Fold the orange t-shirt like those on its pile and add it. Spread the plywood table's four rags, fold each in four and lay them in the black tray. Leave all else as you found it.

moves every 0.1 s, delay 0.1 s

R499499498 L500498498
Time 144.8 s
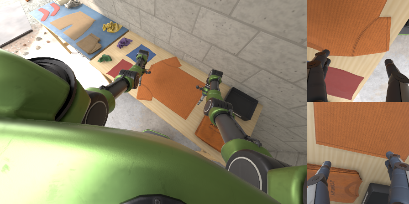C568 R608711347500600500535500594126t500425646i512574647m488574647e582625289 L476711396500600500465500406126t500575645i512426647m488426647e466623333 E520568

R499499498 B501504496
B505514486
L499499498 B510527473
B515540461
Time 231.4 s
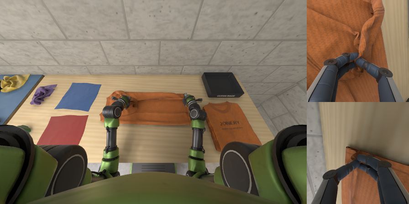C558 R565671363501577564520563425000t500496641i512506644m488507644e554655231 L453666352500588547544458579000t500504641i512493644m488492645e446655232 E500558

hold
hold
hold
L500500499
hold
hold
L500500499
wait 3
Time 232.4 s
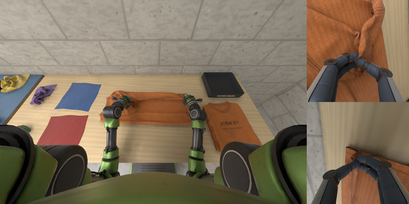C558 R565671363501577564520563425000t500496641i512506644m488507644e554655230 L453667352500588547544458579000t500504641i512493644m488492645e446655232 E500558

R500500497 L499500497501500500500
R500500496501500500500 L498501494501501500500
R500501493 L497502490502502501500
R500501491502500500500 L496503486502503502500
R501501490502500500500 L495504484502503502500
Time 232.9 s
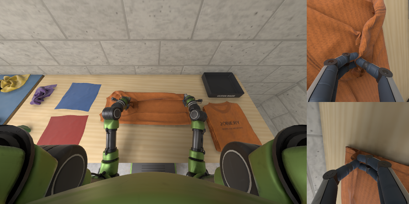C558 R565671362501576565521563425000t500496641i512506644m488507644e553654228 L453667350500588548546457578000t500504641i512493644m488492645e446654228 E500558

R501501489502500500500 L495504483502503502500
R501501490502500500500 L495504485502503501500
R500501492 L497503488502503501500
L497502492501502501500
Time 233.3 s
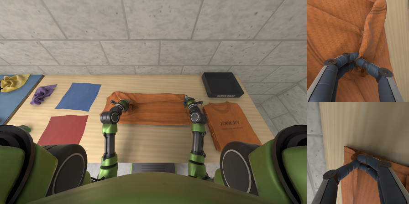C558 R565671359501575566521565427000t500496641i512506644m488507644e552654226 L451669346500587550549457576000t500504641i512493644m488492645e447653224 E500558

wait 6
Lt500486493i500513494m500513494
Lt500487493i500512494
R500499499t500509496i500490496m500491496 L500499499t500492497i500508497m500509497
R500498499t500498502i500501500m500501500 L500498499t500503501i500499500m500499500
Rt500490504i500507502m500506502 L500498498t500511504i500494502m500494502
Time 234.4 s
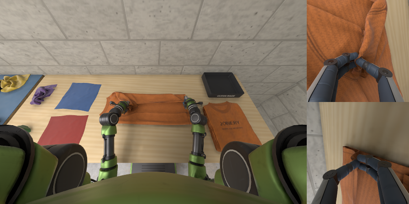C558 R565672358501575567521565427000t500496641i512507645m488507645e552653224 L451669345500587550550457575000t500504642i512493645m488492645e447653221 E500558

R501497498499500500500t500487504i500509502m500509502 L500498498t500513504i500492502m500492502
R501497498t500487504i500510502m500509502 L500497498t500514503i500490501m500491501
R500497498t500493502i500506501m500506501 L499497498t500507501i500494500m500495500
R500497497499500500500t500495500i500505500m500505500 L499497497t500505500i500495500m500495500
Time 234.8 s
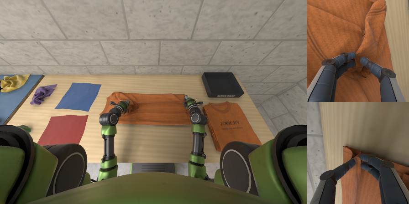C558 R565671358501575566521565427013t500484645i512514647m488514646e552653225 L451669345500587550550457575014t500516645i512486646m488485647e447653221 E500558

R500497497498500500500 L499497497t500503500i500496500m500495500
R500496497497500500500t500496500i500504500m500504500 L499497497499500500500t500504500i500495500m500495500
R500496497497500500500t500497500i500504500m500504500 L499496497t500504500i500495500m500496500
R500495496497500500500t500496500i500505500m500505500 L499496496t500504500i500495500m500495500
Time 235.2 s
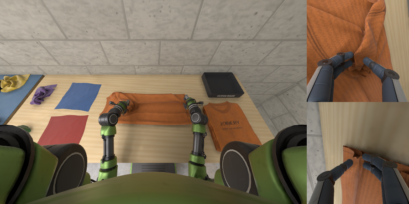C558 R565670358501576565521563425023t500479645i512519647m488519646e552653225 L450668344500587550550457575025t500522645i512480646m488480646e447652221 E500558

R500495495496500500500 L499495495499500500500t500504500i500496500
R500494494496500500500t500496500i500504500m500504500 L499494494498500500500t500505500i500495500m500495500
R500491492494500500500 L499492493497500500500m500496500
R499486490490500500500 L499488491496500500500t500503500i500496500m500496500
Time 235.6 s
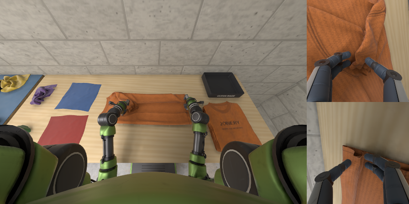C558 R565669356501579562521560423032t500475646i512524647m488524647e552654225 L450667343500587549550458575035t500527645i512475646m488475646e448652221 E500558

R499480488484500500500 L499483489494500500500t500503500m500497500
R500473486481500500500 L498476488493500500500t500502500
R501469485480500500500 L498472488492500500500
R501470486483500500500 L499473489493500500500
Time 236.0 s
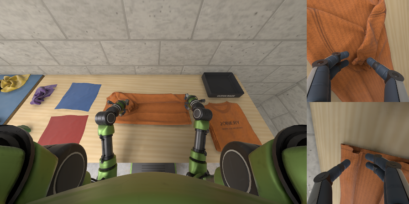C558 R564664353500586550521549416036t500473646i512526647m488526647e553655231 L450662340500590544550462578042t500530645i512471646m488471647e448653223 E500558

R501475488486501500500 L499478490495500500500
R500484491 L500486493
R500491495
R500496497498500500500
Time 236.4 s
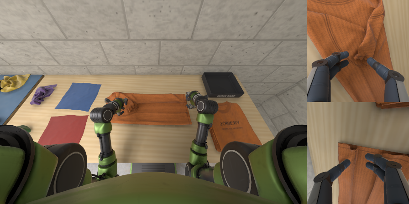C558 R565656349500593536520535409036t500473646i512526647m488526647e555656240 L450655337500592538550467580043t500531645i512471646m488471647e447654228 E500558

hold
hold
hold
L498502501500500498500t500499500
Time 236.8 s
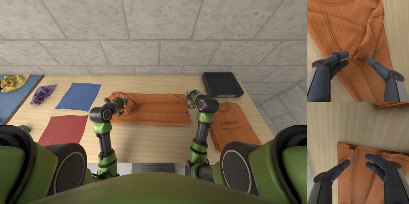C558 R565655348500594534520533408036t500473646i512526647m488526647e555656242 L450654336500593538550467580043t500531645i512471646m488471647e447654229 E500558

L497505503500500496500t500495499i500503499m500504499
L495510505500501493500t500497500i500503500m500503500
L494515508500502491500t500495499i500504500m500504500
L494519510500503488500t500488496i500510498m500510498
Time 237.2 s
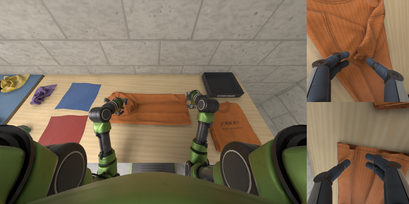C558 R565655348500594534520533408036t500473646i512526647m488526647e555656242 L449656337504593538549466580038t500528645i512472646m488473646e448654229 E500558

L495520512500503487500t500496500i500504500m500504500
L496521512500502488500t500501501i500500501m500500501
L498522512500501491500t500497500i500503500m500503500
L501522512500501494500t500500501i500502500m500502500
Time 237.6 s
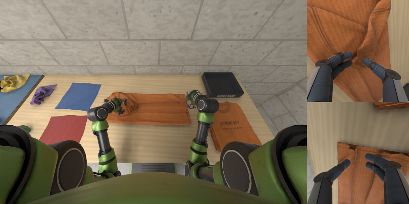C558 R565655348500594534520533408036t500473646i512526647m488526647e556656242 L448662341517591537547460579027t500522644i512478646m488478646e449655231 E500558

L504522512t500495499i500505499m500505499
L505518510t500487496i500511497m500511497
L505514508t500498500i500501500m500502500
L504509505t500504502i500497501m500497501
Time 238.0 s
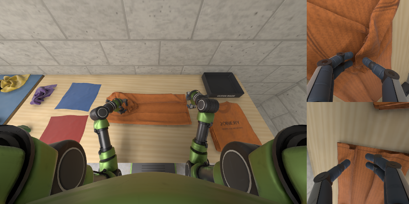C558 R565655348500594534520533408036t500473646i512526647m488526647e556656242 L449669345522591536546458578017t500517643i512483645m488483645e449655232 E500558

hold
hold
Li500499501
hold
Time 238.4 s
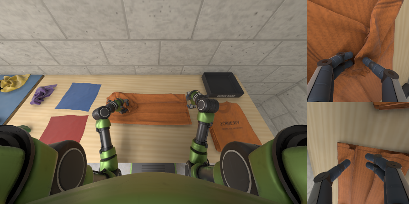C558 R565655348500594534520533408036t500473646i512526647m488526647e555656242 L450671346522591537546457578024t500521645i512480646m488480646e449655233 E500558

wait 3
Lt500498499i500502499m500501500
Lt500490496i500508497m500507498
Lt500483493i500513495m500512496
Lt500482492i500514495m500514495
Lt500484493i500514495m500514495
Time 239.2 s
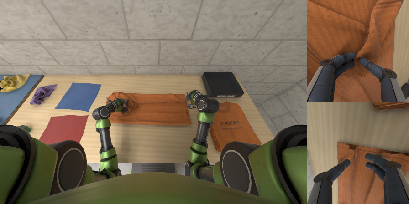C558 R565655348500594534520533408036t500473646i512526647m488526647e555656242 L450671346522591537546457578004t500509641i512489643m488488644e449655232 E500558

Lt500491496i500509497
Lt500490496i500510497m500509497
Lm500510497
Lt500489495i500511496m500510496
Lt500488495m500511496
Li500512495m500511495
Lt500488494m500512495
Lt500487493i500513494
Lm500513494
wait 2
L498498498500501501500
L496496496500502501500
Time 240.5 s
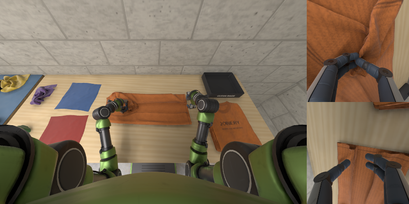C558 R565655348500594534520533408036t500473646i512526647m488526647e555656242 L450671346522591537546457578000t500503640i512493644m488493644e449655232 E500558

L494493494501504501500
L492492492501505501500
L490492491501507501500
L488494490501507502500
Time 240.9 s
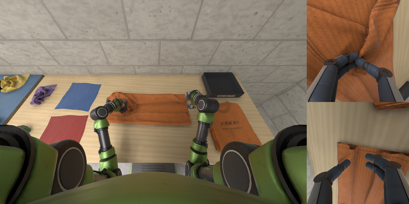C558 R565655348500594534520533408036t500473646i512526647m488526647e555656242 L448669345522591536549458576000t500503640i512493644m488493644e449655233 E500558

L487495489501508502500
L488496489501508501500
L489497490501507501500
L491498492500506501500
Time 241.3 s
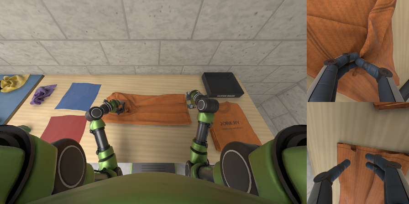C558 R565655348500594534520533408036t500473646i512526647m488526647e556656242 L443668341524590535557457570000t500503640i512494644m488493644e450655234 E500558

L494499494
hold
L499500498i500513494
hold
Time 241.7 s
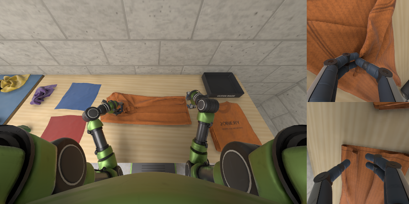C558 R565655348500594534520533408036t500473646i512526647m488526647e556656242 L442668340524591534559458569000t500503640i512494644m488493644e450655235 E500558

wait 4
L502499501500499500500
L505499503500497499500
L509499506500495499500
L512499509500494499500
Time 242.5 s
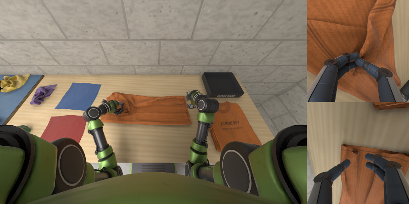C558 R565655348500594534520533408036t500473646i512526647m488526647e556656242 L443668341524591535558458570000t500503640i512494644m488493644e450655235 E500558

L514500510500493499500
L515501511500492499500
L515503511499492498500
L514504511499493498500
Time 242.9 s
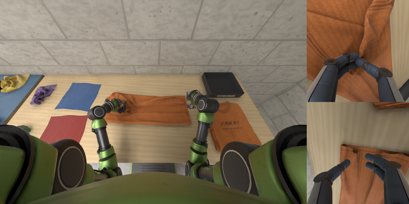C558 R565655348500594534520533408036t500473646i512526647m488526647e556656242 L447668344522591536552458574000t500503640i512494644m488493644e449655234 E500558

L512504510500494498500
L509504508500495499500
hold
hold
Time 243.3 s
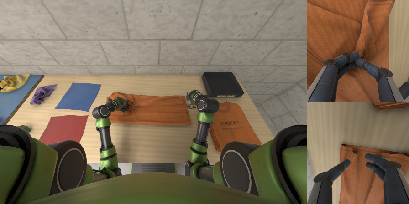C558 R565655348500594534520533408036t500473646i512526647m488526647e555656242 L451670348522591537546458578000t500503640i512494644m488493644e448655234 E500558

L501500500
hold
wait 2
R499502502498500500500
R498505506496500500500
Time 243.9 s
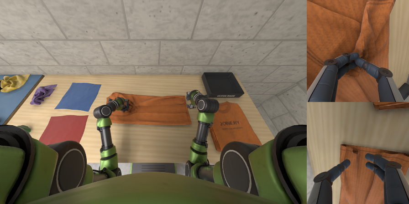C558 R565655348500594534520533408036t500473646i512526647m488526647e556656242 L451670348521590537546457578000t500503640i512494644m488493644e448655234 E500558

R497509512492500500500
R496513516489500500500
R496516518487500500500
R496519518485500500500
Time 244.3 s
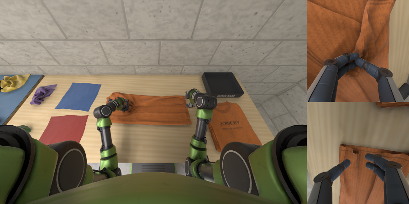C558 R564659352500597526520525405036t500473646i512526647m488526647e557656250 L451670348521590537546457578000t500503640i512494644m488493644e448655234 E500558

R496521515486500500500
R497523511488500500500
R498525508491500500500
R499525505493500500500
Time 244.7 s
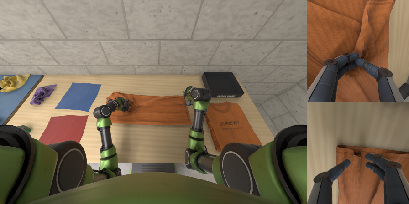C558 R563666356500599511520511403036t500473646i512526647m488526647e558655259 L451670348521591537546457578000t500503640i512494644m488493644e448655234 E500558

R499522503495500500500
R500518501
R500512500
hold
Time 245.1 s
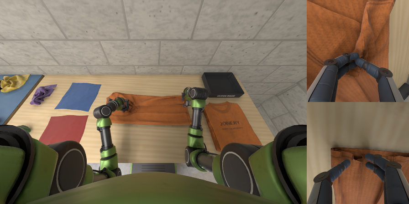C558 R563672358500600506520506402036t500473646i512526647m488526647e558655259 L451670348521590537546457578000t500503640i512494644m488493644e448655234 E500558

hold
R500500499500500500500
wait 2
Rt500503499i500498499m500498499
Rt500506498i500495499m500496499
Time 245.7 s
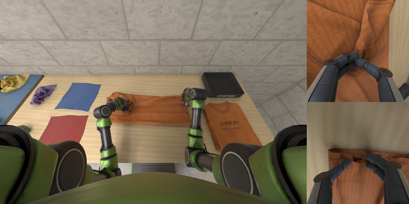C558 R563674357500600505520505402036t500473646i512526647m488526647e558655259 L451670348521590537546457578000t500503640i512494644m488493644e448655234 E500558

Rt500502500i500499500m500499500
Rt500508498i500494499m500494499
Rt500500501i500499501m500498501
Rt500505499i500495499m500496499
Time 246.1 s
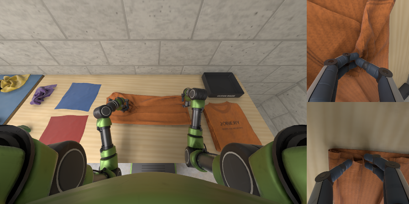C558 R563674358500600505520505402025t500479644i512522646m488522646e558655259 L451670348521590537546457578000t500503640i512494644m488493644e448655234 E500558

Rt500499502i500499501m500499501
Rt500505499i500495499m500496499
Rt500512495i500490497m500490497
Rt500516494i500487496m500487496
R500500500t500513495i500489497m500489497
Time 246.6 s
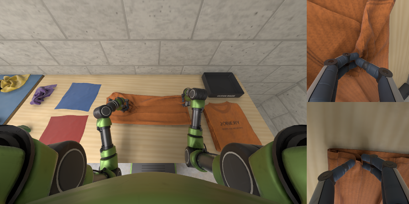C558 R563674358500600505520505402010t500487642i512514645m488515644e558655259 L451670348521590537546457578000t500503640i512494644m488493644e448655234 E500558

Rt500506498
Rt500507498i500493498m500494499
Rt500505499i500495498m500495499
Rt500510496i500491497m500491497
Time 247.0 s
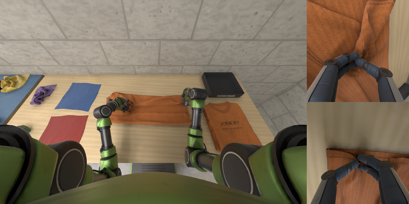C558 R563674358500600505520505402000t500494641i512508643m488508644e558655259 L451670348521590537546457578000t500503640i512494644m488493644e448655234 E500558

Rt500509496
R500500499t500512494i500488496m500489496
Rt500513493i500488495m500488495
Rt500514493m500487495
Ri500488495
Ri500488494
Rt500515492i500487494m500487494
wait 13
R500495500 L500493500499500501500
R500489501 L501486500499500502500
